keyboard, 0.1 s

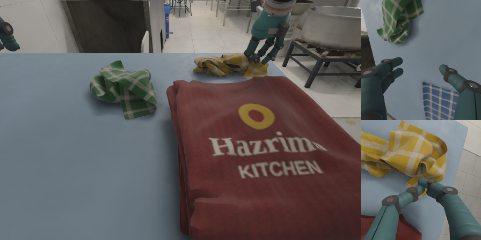R 223 197 507, 10 92 39, 92 -23 31, 0, tips 0 -1 142, 12 2 146, -12 18 146. L -254 95 222, 0 88 47, -1 47 -88, 69, tips 0 44 146, 12 -42 147, -12 -42 146. Base. Head 0 40. Camera 1055, 0 64 76, 100 0 0

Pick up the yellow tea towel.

R> d1 r1 w1 i1 thumb 0 -2 0 index 0 3 1 middle 0 -1 0
